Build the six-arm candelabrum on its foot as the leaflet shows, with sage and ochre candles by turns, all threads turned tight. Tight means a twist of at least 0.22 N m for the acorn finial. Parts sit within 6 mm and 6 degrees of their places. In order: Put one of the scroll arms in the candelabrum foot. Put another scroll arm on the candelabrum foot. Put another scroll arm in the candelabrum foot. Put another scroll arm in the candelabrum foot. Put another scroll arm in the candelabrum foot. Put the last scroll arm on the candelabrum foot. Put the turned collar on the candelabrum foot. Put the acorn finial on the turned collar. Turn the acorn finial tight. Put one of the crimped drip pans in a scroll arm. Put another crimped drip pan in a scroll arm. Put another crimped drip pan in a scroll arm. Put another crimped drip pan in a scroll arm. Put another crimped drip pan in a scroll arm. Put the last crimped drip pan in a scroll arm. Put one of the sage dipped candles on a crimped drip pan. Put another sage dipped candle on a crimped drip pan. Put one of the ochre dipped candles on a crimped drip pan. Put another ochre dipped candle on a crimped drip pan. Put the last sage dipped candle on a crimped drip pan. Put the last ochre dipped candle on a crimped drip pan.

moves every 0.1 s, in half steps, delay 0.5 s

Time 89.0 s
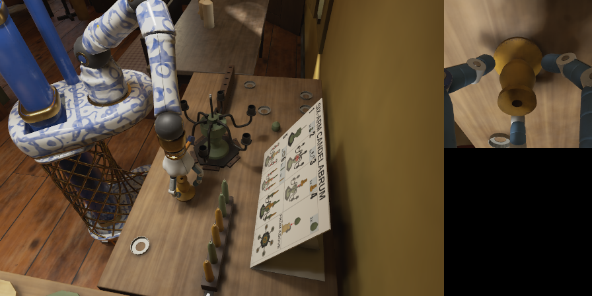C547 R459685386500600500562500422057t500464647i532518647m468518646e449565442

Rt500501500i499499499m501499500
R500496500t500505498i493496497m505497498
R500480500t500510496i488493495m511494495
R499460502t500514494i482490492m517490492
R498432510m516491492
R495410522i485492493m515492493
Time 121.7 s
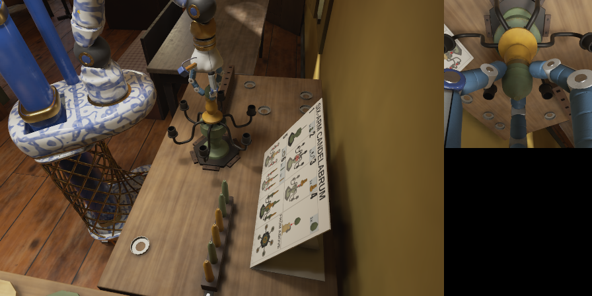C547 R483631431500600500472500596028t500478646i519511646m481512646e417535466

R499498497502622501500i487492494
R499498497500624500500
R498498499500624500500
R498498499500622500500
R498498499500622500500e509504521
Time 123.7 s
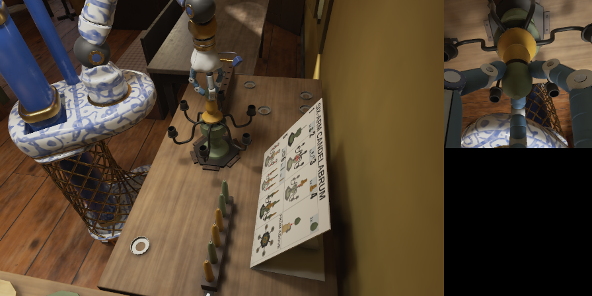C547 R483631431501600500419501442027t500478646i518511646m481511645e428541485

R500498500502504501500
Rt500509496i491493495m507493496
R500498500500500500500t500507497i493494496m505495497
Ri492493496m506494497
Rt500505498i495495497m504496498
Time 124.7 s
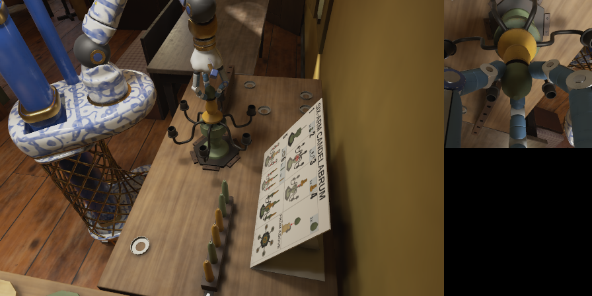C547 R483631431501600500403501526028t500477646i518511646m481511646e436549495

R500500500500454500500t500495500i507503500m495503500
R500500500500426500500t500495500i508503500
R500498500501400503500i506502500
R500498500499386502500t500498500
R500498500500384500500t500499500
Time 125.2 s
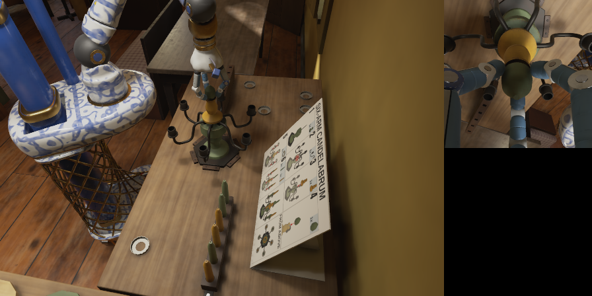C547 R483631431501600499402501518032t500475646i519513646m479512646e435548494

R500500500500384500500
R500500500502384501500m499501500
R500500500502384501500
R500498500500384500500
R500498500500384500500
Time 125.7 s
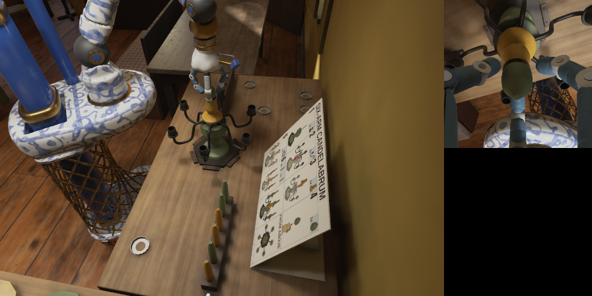C547 R483631431500600499419500442044t500470646i527515646m474515646e430543487

R500500500500384500500
R500500500501384503500
R500500500501384503500
R500498500500384500500e493498486
R500498500500384500500
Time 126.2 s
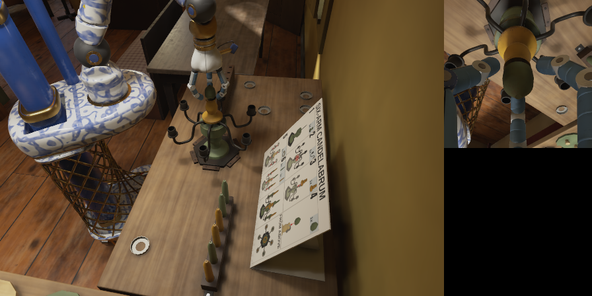C547 R483631431501600499511499401045t500470646i527515646m473515646e424538478

R500500500500384500500
R500500500502384501500
R500500500502384501500
R500500500500384500500
R500500500500384500500
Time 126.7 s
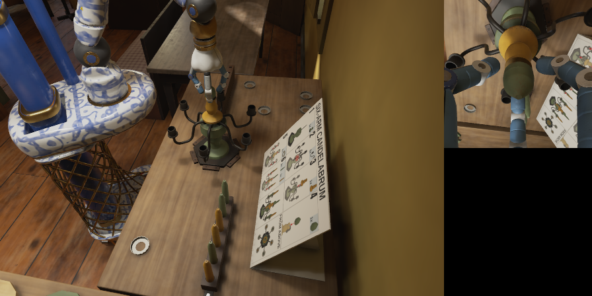C547 R483631431500600500592499461046t500470646i527515646m473516646e421537473

R500500500500382500500
R500498500500382500500
R500498500500384500500
R500500500500384500500
R500500500500392500500
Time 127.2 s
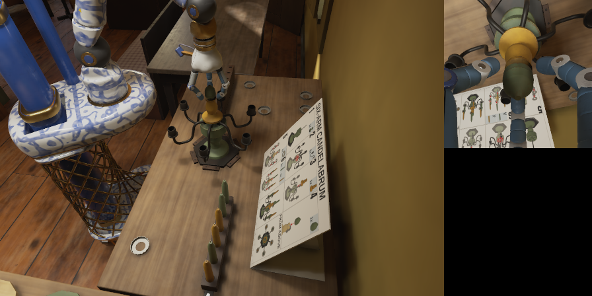C547 R483631431500600500580500561046t500470646i527515646m473516646e419536469

R500500500500430500500
hold
hold
hold
hold
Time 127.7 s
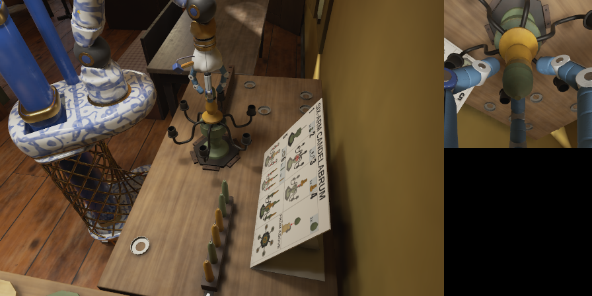C547 R483631431500600500486500599046t500470646i527515646m473516646e418536466

hold
R500502500
hold
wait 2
Rt500504500i496498500m504498500
Rm508495500
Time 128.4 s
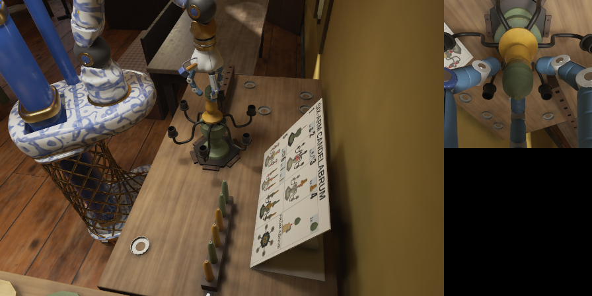C547 R483631431500600500466500594046t500470646i527515646m473516646e417535465

Rt500504500
Rt500504500i496498500m503498500
Rt500504500i496498500m499500500
Rt500504500i496498500m499501500
Rt500501499i498499499m503499499
Rt500504498i494497497m508495497
Rt500507497i490494495m513493495
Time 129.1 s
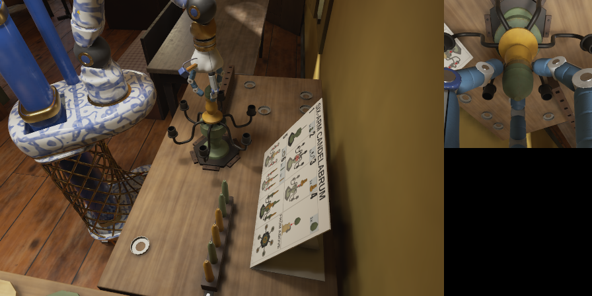C547 R483631431500600500466500594036t500474646i523513646m479512646e417536465

Rt500508497i490494495m513493495
R498498499500526500500m512493495
R498498499500572500500
R498498499500608500500t500508497i490495496m512492495
R498498499502622501500t500509497i489494495m512492494
R498498499502622501500e510502517
R498498499500622500500i489494495m513491494
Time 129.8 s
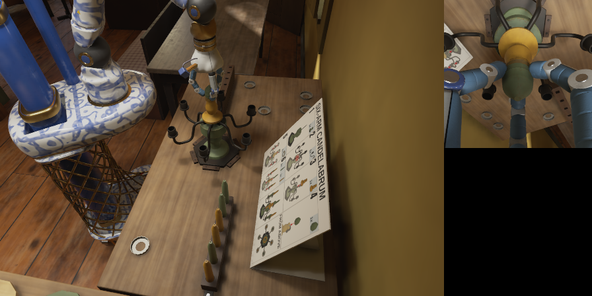C547 R483632431500600500466500594028t500478645i519511645m481511646e417536465

R498498499499622502500
R498498499502622501500
R500500500500622500500
R498500499500622500500
R498498499500622500500
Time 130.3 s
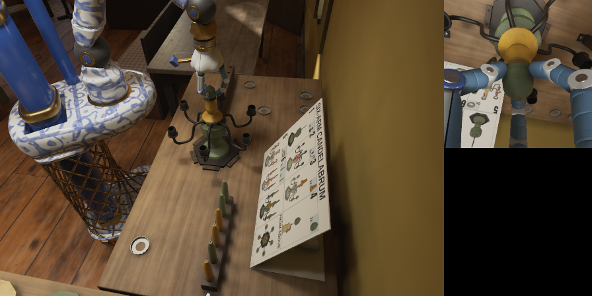C547 R483632431501600501542499591028t500479645i519511645m481512646e419536467

R500498500500622500500
R499498502500622500500
R499500502500622500500
R498500499501622498500
R500498500501622498500i487495494e512508529
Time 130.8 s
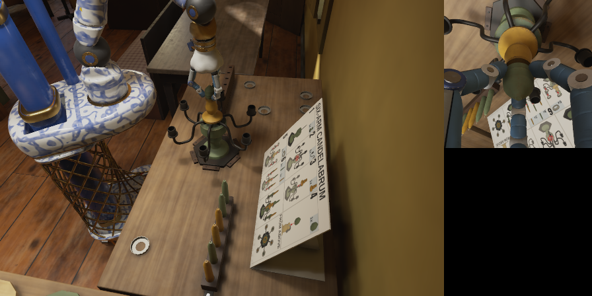C547 R483632431501600500600499492028t500479646i519511646m481512646e420536471

R500498500500622500500
R500498500500622500500
R500500500500622500500
R500500500500622500500
R500500500500622500500
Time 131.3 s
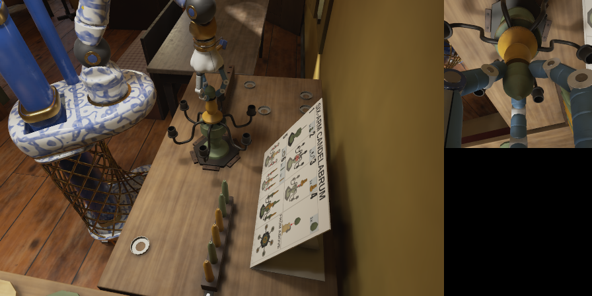C547 R483632431501600500538500407028t500479646i519510646m482512646e422537476

R500500500498622499500
R498500499498622499500e531530545
R499500497500620500500
R501500498500594500500i488496495m512491494
R501498498500548500500
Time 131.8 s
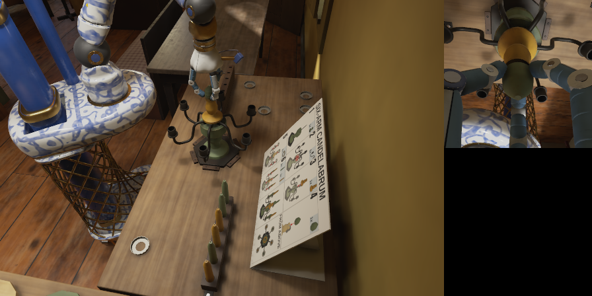C547 R483632432501600500434501425027t500478646i519510646m482511646e427541484

R499498497500514500500
hold
Ri490494495m513491493
Rt500505498i495497498m507496497
R498500499499496502500t500501500i500500501m501500500
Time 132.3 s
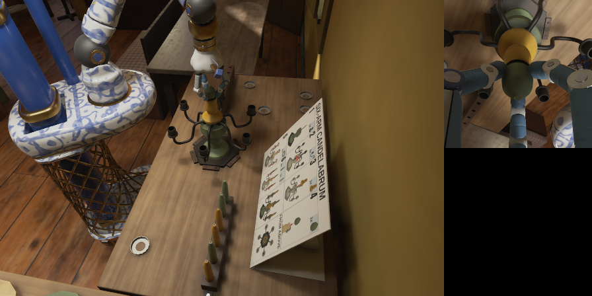C547 R483632432501600500402501519027t500478646i518511645m481511646e435548494

R500500500499492502500t500499500i501501500m499501500
R500500500500488500500t500498500i501501500m499501500
R498500499500478500500t500498500i502501500m499501500
R498500499500464500500t500497500i503501500m498501500
R500500500500440500500t500494500i506503500m494503500
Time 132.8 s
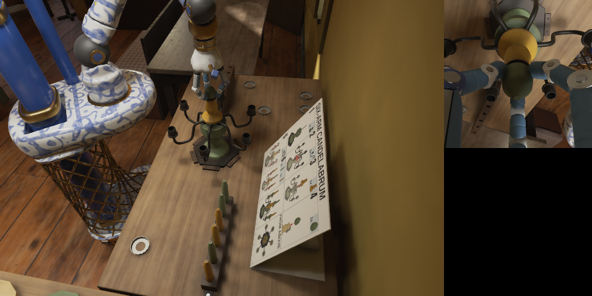C547 R483632432501600500403501525028t500478646i518511646m480511646e435548494

R500500500500412500500
R500498500500392500500i505502500
R500498500500386500500
R502498501499384502500t500499500
R502500501499384502500m500501500
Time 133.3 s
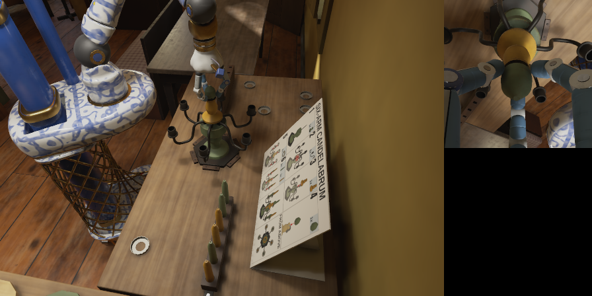C547 R483632431500600500400500503034t500474646i521513646m478512647e434547493

R500500500502384501500
R498498499502384501500
R500498500500384500500
R502500501500384500500
R500500500502384501500
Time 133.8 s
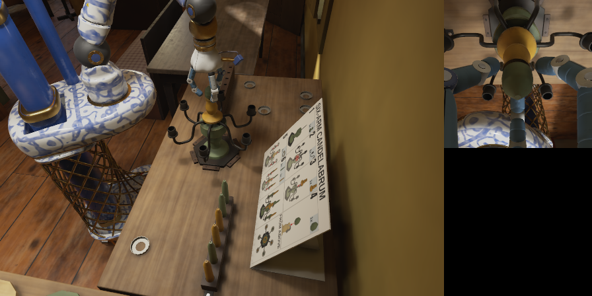C547 R483632431500600499442499418045t500469646i527515646m473515647e427541484

R500500500501384503500e493498484
R500498500500384500500
R502500501500384500500
R500500500500384500500
R500500500499384502500
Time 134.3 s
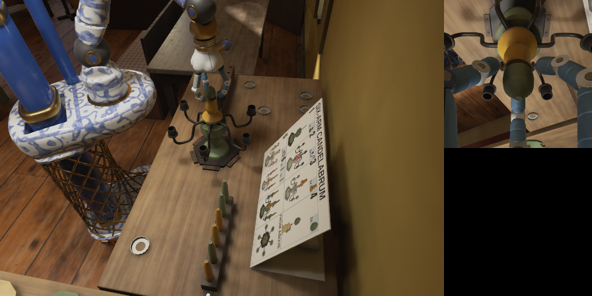C547 R483632432501600500543499410046t500469646i527515646m473516647e423537476

R500498500501384503500
R500500500502384501500
R500500500502384501500
R500500500500384500500
R500500500500384500500
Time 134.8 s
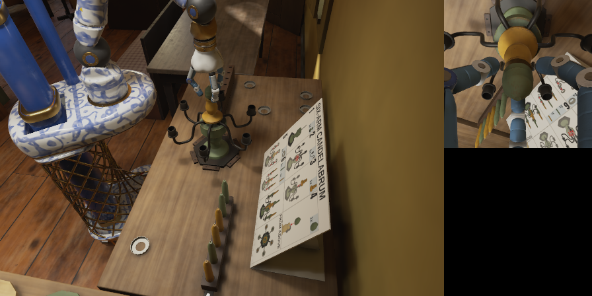C547 R483632432501600500600499493046t500469646i527515646m473516647e420537471

R500500500500384500500
R500498500500384500500
R500498500500384500500
R500500500500408500500
R500500500500454500500
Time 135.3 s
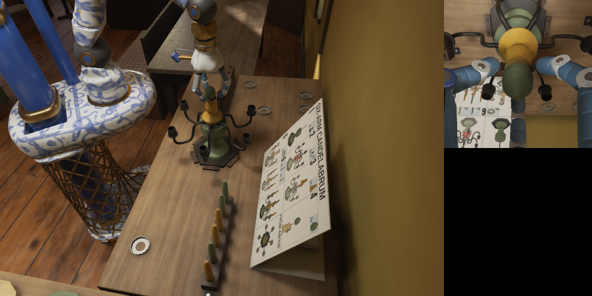C547 R483632432500600500556500583046t500469646i527515646m473516647e419536467

hold
hold
Rt500502500i498499500m503498500
Rt500508500i493497500m505497500
Rt500505500i492496500
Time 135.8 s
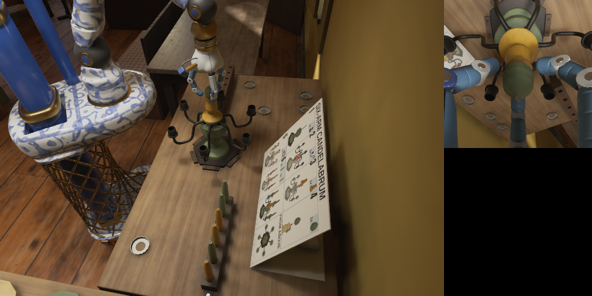C547 R483632431500600500466500594046t500469646i527515646m473516647e417536464

Rt500505500i496498500m505497500
Rt500504500i496498500m505497500
Rt500503499i498498499m504497498
Rt500501500i499499500m502499500
Rt500503499i497498499m504498498
Rt500507498i492495497m509495497
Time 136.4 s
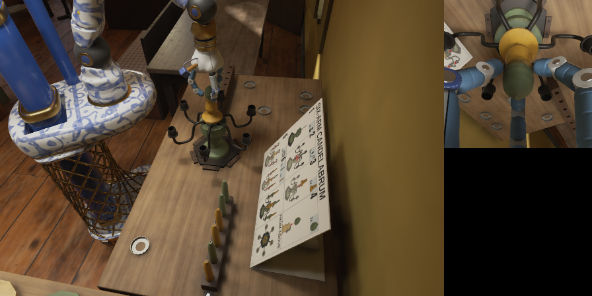C547 R483632431500600499465501594036t500475646i522513646m477513647e417536464

Rt500511496i487493494m514492494
R500500500500508500500i487493494m514492494
R500500500500544500500t500510496i487493494
R500500500502584501500e507500514
R500500500502606501500m512493494
R499500502500612500500
R499500502500612500500
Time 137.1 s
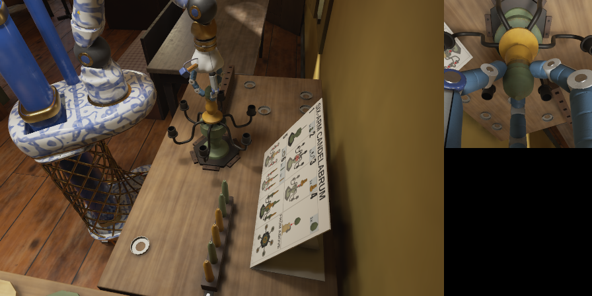C547 R483632431500600499466501594028t500478646i519511646m481511646e417536464

R499500502500612500500
R500500500500612500500
R499500502500612500500
R499500502500610500500
R499500502500610500500t500509496i488494494m512494494
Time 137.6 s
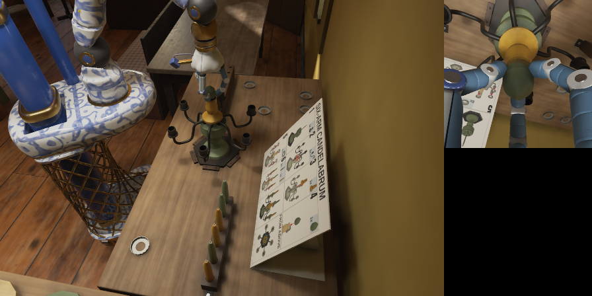C547 R483632431500600500535500594027t500478646i519510646m482510646e419536467

R499500502500612500500
R500500500501612498500
R500500500501612498500
R500498500500610500500
R502498501500610500500e512506524
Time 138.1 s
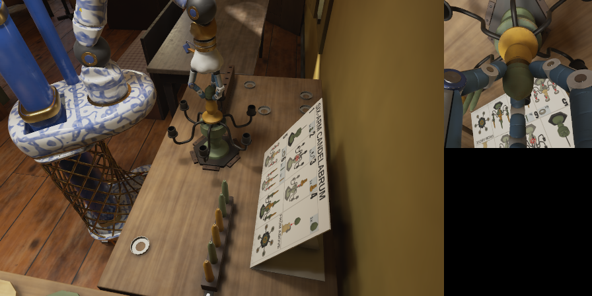C547 R483632431501600500599499511027t500478646i519511646m481510646e420536470

R502500501500610500500
R502500501501610498500
R502498501501610498500
R500498500500612500500
R500500500500604500500
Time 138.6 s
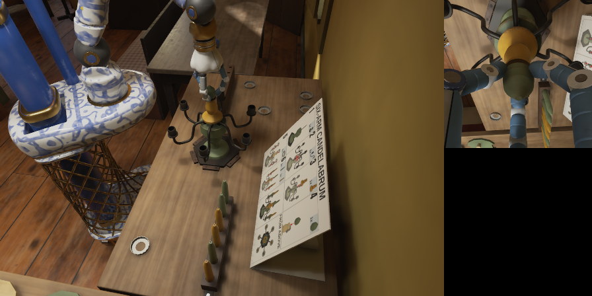C547 R483632431501600500562500421027t500478646i519511646m482511646e421537473

R500498500498566499500
R500498500498526499500
Rt500508497i489494495m510494495
Rt500507497i490495496m509494496
Rt500508497i488495495m510493495
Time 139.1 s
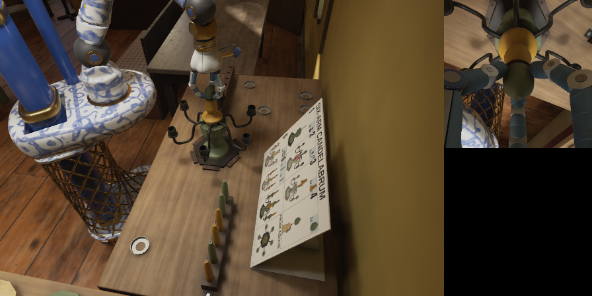C547 R483632432501600500467501406027t500478646i519511646m482511646e425539480

Rt500509496i487494494m512493494
Rt500505498i493497497m506496497
R501498498500498500500t500499500i500499500m501500500
R501498498500494500500i501500500m499501500
R501500498500488500500t500498500i502501500m499501500
R500500500500478500500t500498500i502501500m498501500
R500500500501466503500t500497500i503502500m498502500
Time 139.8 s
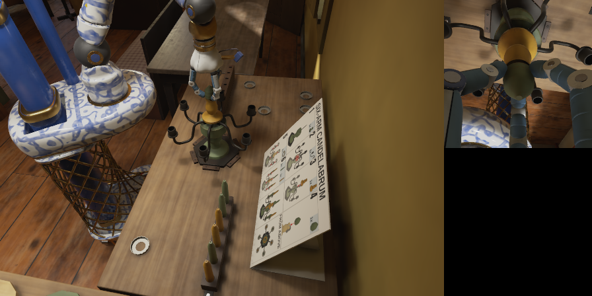C547 R483632432501600499449500414028t500478646i519511646m482511646e426540482

R500500500501450503500t500494500i505503500m494504500
R502500501499436502500i505503500
R499500502500444500500m496502500
R500498500500470500500
R500500500m499500500
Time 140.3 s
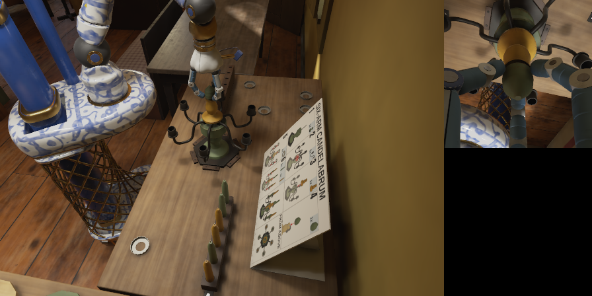C547 R483632431501600499460500408033t500475646i521512646m479512647e425539481

hold
hold
Rt500505500i495498500m504497500
Rt500509500i492496500
Rt500504500i496498500m504497500
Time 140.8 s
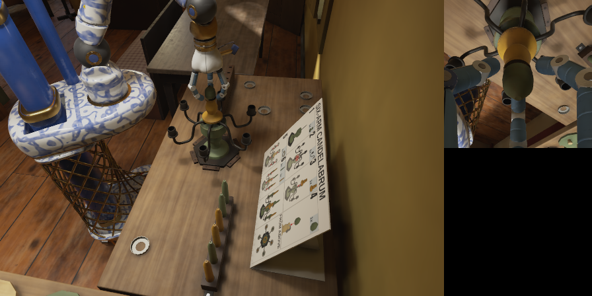C547 R483632431500600499499499400045t500470646i527515646m474516647e424538478

Rt500504500i496498500m505497500
Rt500503500i497498500m505498500
Rt500504499i495497498m506497498
Rt500512495i484491492m515492492
Rt500514493i481489490m517490490
R500498500500518500500t500513495i483491492m515491492
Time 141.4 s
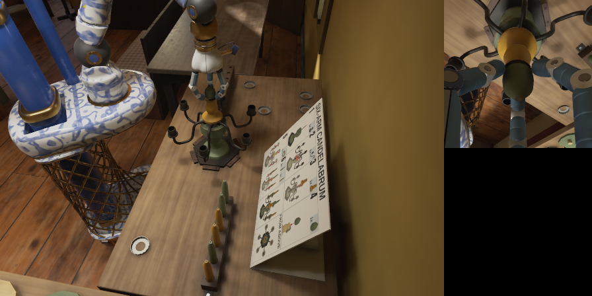C547 R483632432500600499499499400034t500476646i521512646m477513647e424538478

R500498500500550500500t500512495i484492492e510508517
R500498500500574500500
R500498500500584500500
R500498500500584500500m513489492
R500498500500586500500t500511495i482495492m512488493
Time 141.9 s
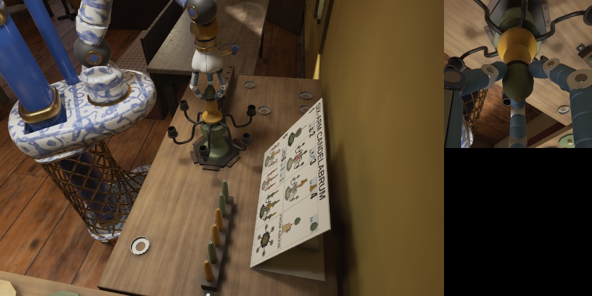C547 R483632432500600500497500400027t500479645i519510646m481511646e424538478

R500498500500580500500t500512494i480496491m513485491
R500498500500570500500t500514493i477496489m514482490
R500498500500558500500t500516492i477494488m513480489
R500498500500548500500m512479489
R500498500500532500500m512478489
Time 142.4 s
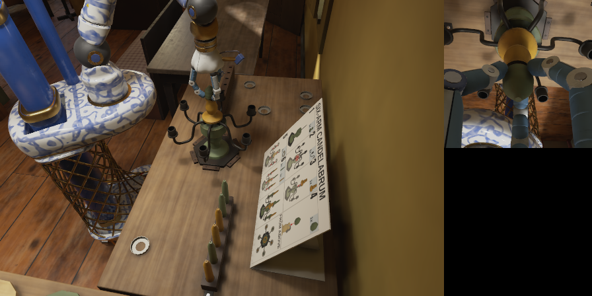C547 R483632432500600500435500424027t500479646i521507646m483514646e427541483

R500498500500516500500i476495488m511476489
hold
Rt500517492m510475488
hold
R500498500500506500500i475496488m510473488
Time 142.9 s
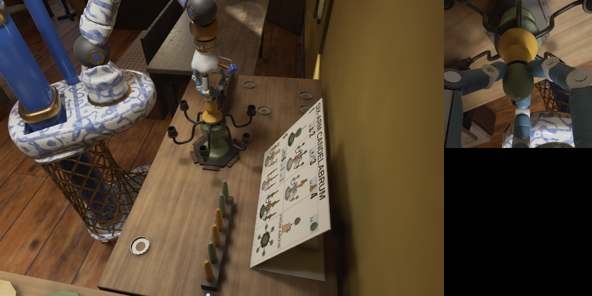C547 R483632432500600501405500468027t500479646i519508645m485516645e431544487

R500498500500514500500
R500498500500518500500
R502498501500520500500i476496489m509472488
R502498501500516500500
hold
Rt501517491i477497489m509473488
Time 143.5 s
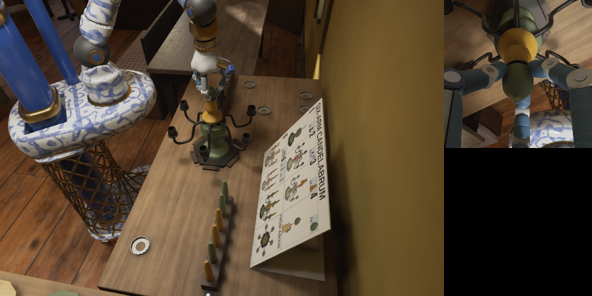C547 R483632432501600501404501472026t500478646i519509645m485515645e431544488

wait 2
Rt500509496i489497495m508490495
Rt500500501i500499500m501500500
Rt500499500i501500500m499500500
R500498500500504500500t500498500i501500500m497499500
Rt500498500i501501500m497499500
